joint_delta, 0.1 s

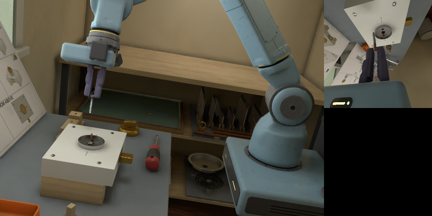R joints 6 34 43 93 -20 57 -74, 546 268 174, 1 37 -93, -100 0 -1, 8. Torso joints 488. Camera 413 990 411, -1 -95 -33, -99 -4 16

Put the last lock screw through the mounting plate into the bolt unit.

R453506490514503459553492
